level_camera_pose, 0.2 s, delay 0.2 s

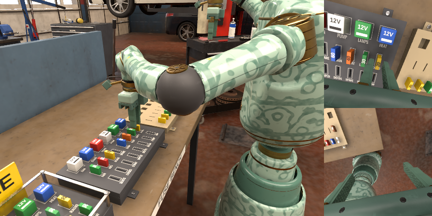R 239 127 1065, 0 100 0, 36 0 93, 110. L -94 355 632, 0 100 0, 36 0 93, 20. Base. Camera 427, 0 43 90, 100 1 0
R560532516500600500536500593110 L476589408500600500536500593020 B500500500

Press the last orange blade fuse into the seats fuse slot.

L483581417
